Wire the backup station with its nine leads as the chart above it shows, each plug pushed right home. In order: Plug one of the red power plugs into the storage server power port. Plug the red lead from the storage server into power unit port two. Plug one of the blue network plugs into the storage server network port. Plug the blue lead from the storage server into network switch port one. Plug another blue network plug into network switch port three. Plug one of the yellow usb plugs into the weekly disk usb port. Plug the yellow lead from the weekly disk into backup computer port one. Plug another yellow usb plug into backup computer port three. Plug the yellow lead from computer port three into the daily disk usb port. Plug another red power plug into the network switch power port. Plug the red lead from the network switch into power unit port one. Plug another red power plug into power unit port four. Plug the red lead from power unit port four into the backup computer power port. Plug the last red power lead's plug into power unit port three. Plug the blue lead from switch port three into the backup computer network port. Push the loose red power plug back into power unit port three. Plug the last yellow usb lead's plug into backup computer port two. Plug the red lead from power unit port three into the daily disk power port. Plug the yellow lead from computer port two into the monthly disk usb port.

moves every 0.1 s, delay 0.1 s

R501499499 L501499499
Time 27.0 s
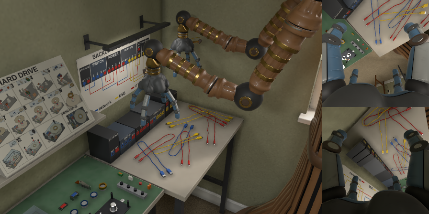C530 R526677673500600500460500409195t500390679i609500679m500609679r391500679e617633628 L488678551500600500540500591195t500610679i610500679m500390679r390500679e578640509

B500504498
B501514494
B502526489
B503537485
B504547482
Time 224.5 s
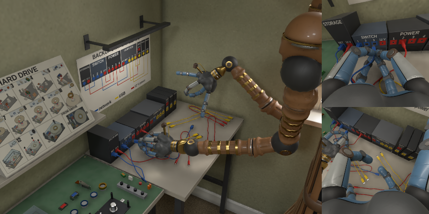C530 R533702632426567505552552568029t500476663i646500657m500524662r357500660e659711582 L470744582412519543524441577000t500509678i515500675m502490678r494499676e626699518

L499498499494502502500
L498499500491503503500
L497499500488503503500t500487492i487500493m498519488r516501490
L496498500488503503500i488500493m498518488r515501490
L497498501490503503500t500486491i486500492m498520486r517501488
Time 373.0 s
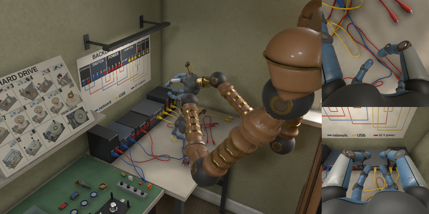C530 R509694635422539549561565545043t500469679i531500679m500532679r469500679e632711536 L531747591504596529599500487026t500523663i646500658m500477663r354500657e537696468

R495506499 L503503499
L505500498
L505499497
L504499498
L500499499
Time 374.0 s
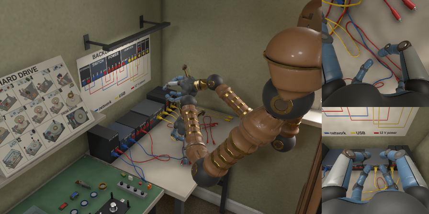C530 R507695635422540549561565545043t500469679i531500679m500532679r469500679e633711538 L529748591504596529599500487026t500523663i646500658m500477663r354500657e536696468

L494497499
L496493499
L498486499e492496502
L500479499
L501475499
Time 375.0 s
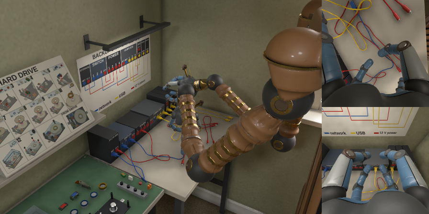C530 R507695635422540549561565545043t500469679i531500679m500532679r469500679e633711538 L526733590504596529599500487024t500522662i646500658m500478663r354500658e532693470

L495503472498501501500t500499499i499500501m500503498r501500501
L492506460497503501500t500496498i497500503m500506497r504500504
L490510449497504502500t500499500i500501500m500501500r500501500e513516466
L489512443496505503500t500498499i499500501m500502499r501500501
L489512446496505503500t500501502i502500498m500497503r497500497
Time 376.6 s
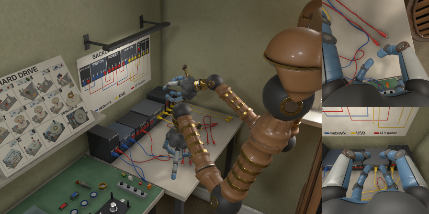C530 R507695635422540549561565545043t500469679i531500679m500532679r469500679e633711538 L518741551501598520597504476021t500520663i644500660m500479663r357500660e551707444

hold
hold
L501500499
hold
L501501500499501500500
L502504502498501500500
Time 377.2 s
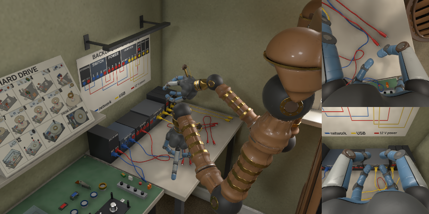C530 R507695635422540549561565545043t500469679i531500679m500532679r469500679e633711538 L518742551501598520597504476021t500520663i644500660m500479663r357500660e551707444

L505508504496501500500
L507514505494502500500
L507518507494502500500
L507520507494502500500
L505518505495502500500
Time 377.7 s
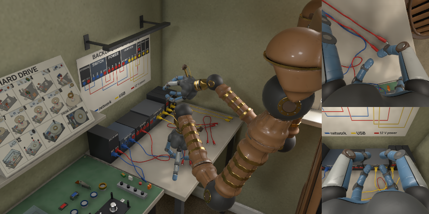C530 R507695635422540549562565545043t500469679i531500679m500532679r469500679e633711538 L521750554501600509596501472021t500520663i644500660m500479663r357500660e545704450

L504514502
L502510499500500500500
L501506498
L498503500
L495501501e491497501
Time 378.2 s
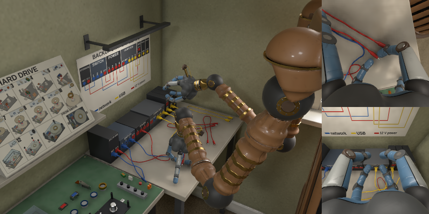C530 R507695635422540549561565545043t500469679i531500679m500532679r469500679e633711538 L521756555502600506596500472021t500520663i644500660m500479663r357500660e545704451

R501500499 L493500501r497500498
L492499500
L494501500r497499497
L497504500r499500499
L500506499
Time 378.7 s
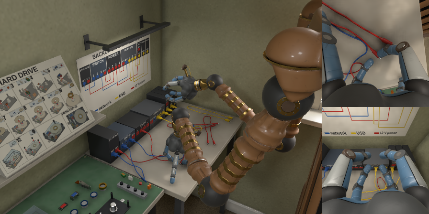C530 R507695635422540549561565545043t500469679i531500679m500532679r469500679e633711538 L518757556502600506596500472021t500520663i644500660m500479663r353500657e542703451

L500506499
L500506499t500495500i502500498m500505500
Lt500496501
hold
L501504498502500499500t500497501m500503501
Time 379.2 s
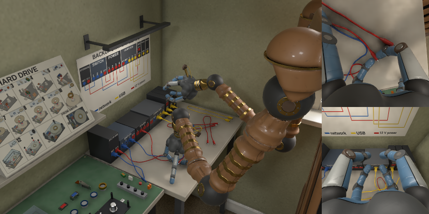C530 R507695635422540549561565545043t500469679i531500679m500532679r469500679e633711538 L518758556501600505596501472011t500515661i643500661m500484661r353501656e541702452

Lt500500501m500500501
Lt500497498i502500498m500506496r504499504
Lt500493495i498500501m500512491r507499506
Lt500490493i494500505m500516488
Li493500506r508500507
Li493500505m500513490
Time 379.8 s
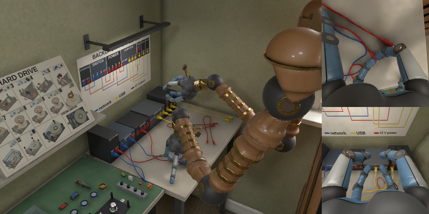C530 R507695635422540549561565545043t500469679i531500679m500532679r469500679e633711538 L518758556501600504596500472004t500512660i638500664m500488660r353500657e541702452

Lt500492495i493500505m500512491
Lt500493495i493500505m500512492
Li492500505
Lt500493495i492500505m500511492
Lt500494496i492500505m500511493
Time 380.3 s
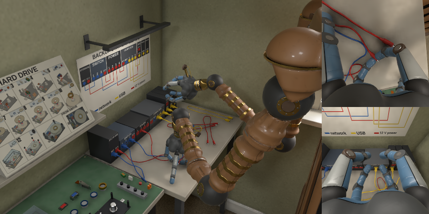C530 R507695635422540549561565545043t500469679i531500679m500532679r469500679e633711538 L518758556501600504596500472003t500512661i634500667m500488660r353500657e541702452

Li492500505m500510493
L501502499t500494496i492500505m500509494
L501499499i492500505
L501493500t500495496i492500505m501508494
L501486501t500495497i492500505m501508495
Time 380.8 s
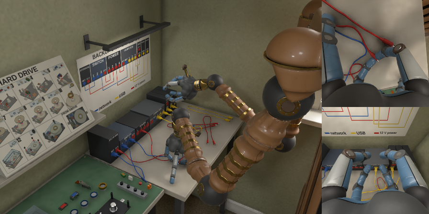C530 R507695635422540549561565545043t500469679i531500679m500532679r469500679e633711538 L518757556501600505596500472004t500512661i629500670m499488661r355500658e541702452

L501480502502501500500i492500504r508500506
L501476502502502503500r508500506
L500479501502502504500i496500502m500507495r508500506
L500489500i496500502m500507496r508500505e503500503
L500497500t500496497i496500502m501506496r508500505e509502505
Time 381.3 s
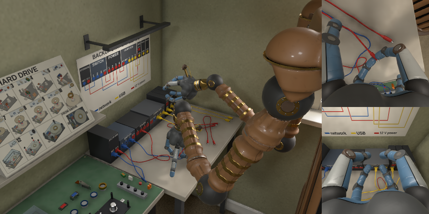C530 R507695635422540549561565545043t500469679i531500679m500532679r469500679e633711538 L518747557498600508595505469004t500512662i620500675m499488661r367500668e541702453

Lr508500505e511502505
Lt500497498m501506496r508500505e510502505
Lr507500504e510502504
Lr504500502e510502504
L498495499503504507500t500492494i504500498m501512491r500500499
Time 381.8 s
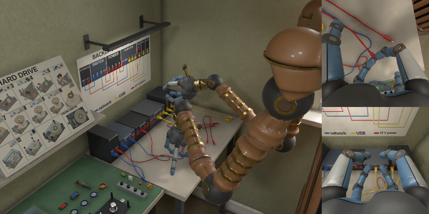C530 R507695635422540549561565545043t500469679i531500679m500532679r469500679e633711537 L518747557498600508595504469004t500512662i616500677m499488661r378500675e547704455

L494490500507510515500t500487490m501519485r500500499
R501500495498499500500 L491490499510513521500t500486489i502500499m501520483r502500500
R501502491495499502500 L491493498512515523500i498500500m501520483r504500502
R501503489494499503500 L490495499513515524500i497500501r504500502
R500506485491499504500 L489495499515514523500
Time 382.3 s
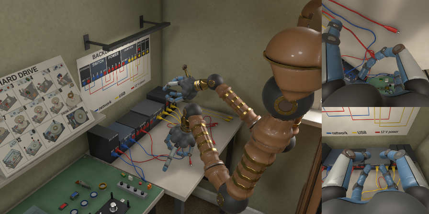C530 R507696633421541546560568542043t500469679i531500679m500532679r469500679e631711534 L513743558471592527580539453002t500511662i618500676m499489661r381500675e567710443

R499508480488498505500 L490494498516514521500i499500501r502500501
R499509478486497505500 L490493498516514521500
R500510476485497506500 L490492498517514520500
R500512474483497507500 L489490498518513518500
R498512473482497507500 L489490498519513516500
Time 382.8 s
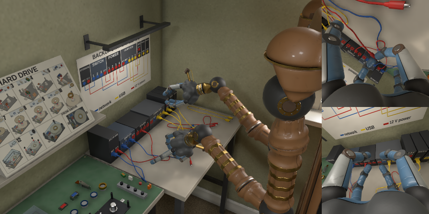C530 R507701621415541532550583525043t500469679i531500679m500532679r469500679e624709519 L506738559454564561545576453002t500511662i616500677m499489661r384500677e598709430

R499511476483497507500 L490490498518512514500
R499509480487497505500 L491491497514509511500
R499506484490498504500 L492492498511507507500
R500506486491498503500 L494493499510507506500
R500506487491498503500 L494493499510507506500
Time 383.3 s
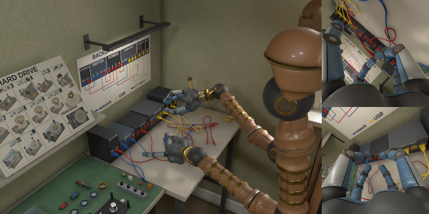C530 R505706609409538517539592504043t500469679i531500679m500532679r469500679e621707510 L501733560458536583520593470002t500511662i616500677m499489661r384500677e599709422

R500506487491498504500e493497491 L494493499510507505500
R500505486491498504500 L494493500510507505500
R500506485490498504500 L492493500509508505500
R500507483489498504500 L489493500508510504500
R500508483488498505500 L488493500508512503500
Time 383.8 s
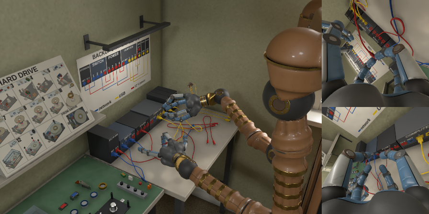C530 R505710601406533507532594487043t500469679i531500679m500532679r469500679e617705504 L497729560468517593508598484002t500511662i616500677m499489661r384500677e590710420

R500509482488498505500 L487493500508513503500
R500508482488497505500 L488493501508513503500
R499510478485497506500 L484493501507514502500
R499516467478496509500 L476494502505518501500
R498520460473495511500e489490481 L472495502503519501500
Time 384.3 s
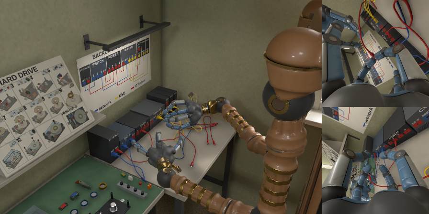C530 R504715589403523495523590463043t500469679i531500679m500532679r469500679e614701496 L489725561493502600501600498002t500511661i616500677m499489661r384500677e575711432

R497519462475495511500e489491484 L477497501501514500500
R498516468479496509500e492494489 L485499500500508500500
R501510477485497506500e495496494 L495499501
R501505486490497504500
R501502494 L501499500499500500500
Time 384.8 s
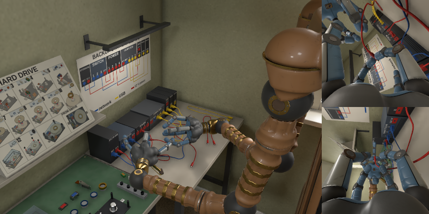C530 R503723571401502484513572432043t500469679i531500679m500532679r469500679e610697489 L480724561511500599500600500002t500511661i616500677m499489661r384500677e563710440

R501501499
hold
R501500500500500500500
hold
L502499500
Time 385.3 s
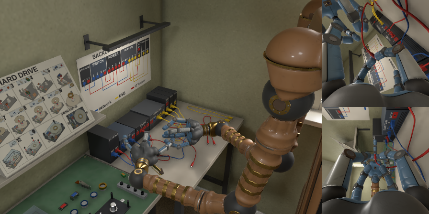C530 R503724571402501483513570430043t500469679i531500679m500532679r469500679e610698489 L480724561511500599500600500002t500511661i616500677m499489661r384500677e563710440

R502499501 L502499501
L502499501
hold
hold
hold
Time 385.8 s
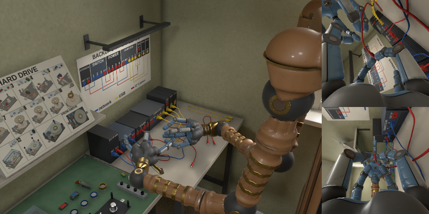C530 R503724571402501483513570430043t500469679i531500679m500532679r469500679e610698490 L481724561511500599500600500002t500511662i616500677m499489661r385500677e563710440

hold
hold
hold
hold
Lm501521482r501500500
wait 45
Lt500488491m502521481
hold
hold
R499500497500500501500t500505500i494500500m500494500r505500500
R495500493
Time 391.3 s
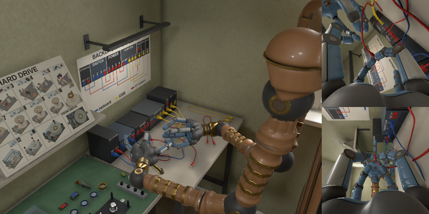C530 R503724571402500483513570430043t500469679i531500679m500532679r469500679e610698489 L481724561511500599500600500002t500511662i616500677m500489661r385500677e563710440

R490500488500501502500t500505500i494500500m500494500r505500500
R486500484500501503500t500505500i494500500m500494500r506500500
R481500483500501502500t500502500i497500499m500497499r503500499
R479500484500501501500t500507497i488500495m500489495r511500495
R481499488t500501499i497500499m500497499r502500499e491495496
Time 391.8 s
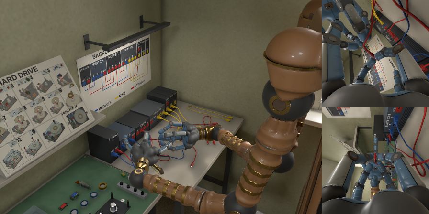C530 R495724563401497484509571430028t500476679i522500679m500524679r476500679e608695485 L480724561511500599500600500002t500511662i616500677m499489661r385500677e563710440

R485498493t500506497i491500496m500491496r508500496
R491498497t500499502i505500502m500502502r497500503
R496499498t500501500i499500499m500498499r501500500
R499499499t500504498i494500497m499494497r506500497
Rt500499501i503500502m499504502r498500501
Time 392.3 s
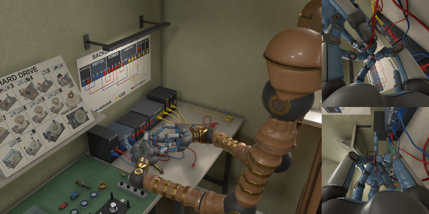C530 R488724560401497484509571430019t500480678i518500677m501518677r481500677e606694485 L481724561511500599500600500002t500511662i616500677m500489661r385500677e563710440

hold
Rt500498502i504500503m499505504r496500503
Rt500504501i498500502m500498502r502500502
Ri496500500m500496500
Rt500505500i495500500m500494500r505500500
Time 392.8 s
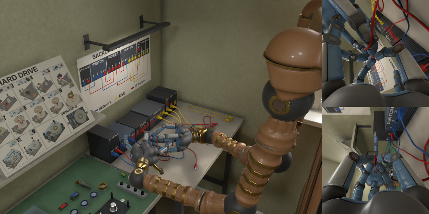C530 R488724560401497484509571430018t500481679i518500679m500519679r481500679e606694485 L481724561511500599500600500002t500511662i616500677m499489661r385500677e563710440

Rt500505500i494500500m500494500r506500500
Rt500505500i495500500m500494500r506500500
Rt500505500i494500500m500493499r506500500
Rt500501499i493500499m500493499r506500499
Rt500500499i498500499m500493499r502500499
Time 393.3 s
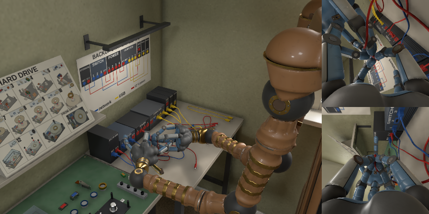C530 R488724560401497484509571430006t500487680i513500680m500513680r487500680e606694485 L480724561511500599500600500002t500511662i616500677m499489661r385500677e563710440

Rt500506497i492500495m500492495r508500495
Rt500513494i482501489m500483489r518500489
Rt500519489i474501482m499475481r527501482
Rt500519488i473500481m499473481r528501481
hold
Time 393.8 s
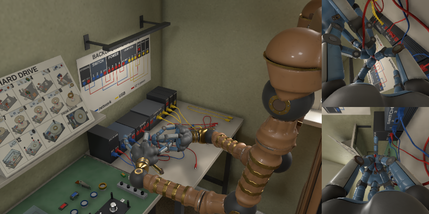C530 R488724560401497484509571430000t500490678i509500678m501510679r489500679e606694485 L481724561511500599500600500002t500511662i616500677m499489661r385500677e563710440

hold
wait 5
Lt500494496m501512491
Lt500501500m500501500
Lm500499500
Lt500501500m500498500
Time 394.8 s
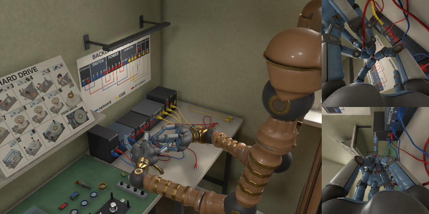C530 R488724560401497484509571430000t500490678i509500678m501510679r489500679e606694485 L481724561511500599500600500004t500512662i616500677m499488662r385500677e563710440

Lt500502499m500498499
Lt500503500i502500499m500497500r498500499
Lt500510500i514500493m500491501r487500493
Lt500509501i519500489m501489502r483500491
Lt500506501i522500486m501493501r478500487
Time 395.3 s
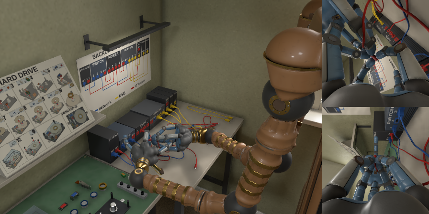C530 R488724560401497484509571430000t500490678i509500678m501510679r489500679e606694485 L481724561511500599500600500017t500519662i623500674m499482662r379500674e563710440

Li517500488m501498501
Li508500494r489500492
Li508500494m500501500r491500493
L502500497i508500493
L502500492i510500492
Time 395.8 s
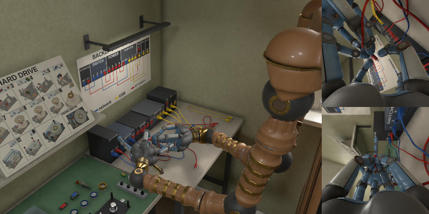C530 R488724560401497484509571430000t500490678i509500678m501510679r489500679e606694485 L480724561510500599500600500025t500522663i636500666m500478663r357500660e563710440

R500500502503500500500 L501498485499500500500i510500491
R499500504506501499500 L499496477498500499500i512500489
R498500506511503496500 L497491471495498495500i511499490
R497501509518506494500 L494485470490495490500
R497502511523507493500 L495482474488493485500i502500498
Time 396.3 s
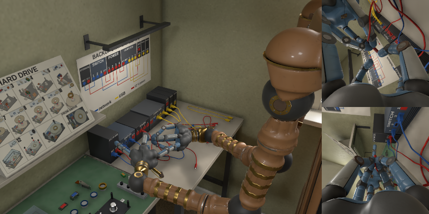C530 R487725562401503488510579440000t500490678i509500678m501510679r489500679e607694484 L478722550507506600506600493025t500522663i647500657m500478663r355500658e569711435

R496502512525507492500 L495480482488491480500i498500502
R495502513526508491500 L495481488488489476500
R495503514526508491500e500494490 L495483491489488473500
R496503513526508491500 L497485493492487471500
R495503513526509491500 L497485494494486470500
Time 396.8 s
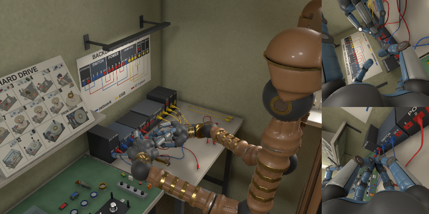C530 R484728570402520507519597483000t500490678i509500678m501510679r489500679e610692480 L475713541496528596552583478025t500522663i647500657m500478663r355500658e572711432

R495503513527509492500 L498485493494485470500
R495505513527508491500 L497485493494483470500
R494509514526508491500 L497486494496481470500
R491513514526508492500 L498487494497480470500
R489517514524508492500 L498489493497478470500
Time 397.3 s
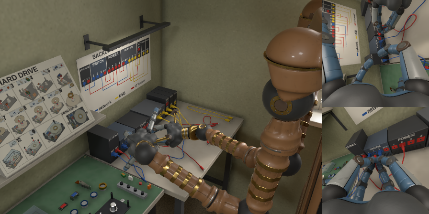C530 R480732579409526534536589528000t500490678i509500678m501510679r489500679e613694480 L472706536486543589593537497025t500522663i646500657m500478663r355500658e571711433

R488521514522508493500 L497490493498477471500
R488521513518506495500 L497492493499475471500
R490519511513504496500 L497494493500473471500
R493515508508503497500 L497495493501472472500
R496510504 L497496493502471473500
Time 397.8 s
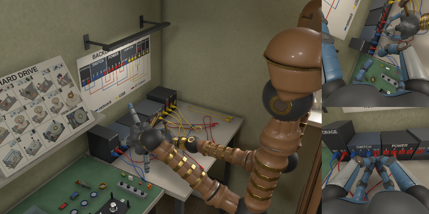C530 R473742587417520551549570552000t500490678i509500678m501510679r489500679e615701495 L469702532474557578588481543025t500522663i646500657m500478663r355500658e570711435

R498506502 L498497493503471475500
L498497494503473479500
R501500500500500500500 L498498495502478484500
L499499496502485489500
L500499498501492493500
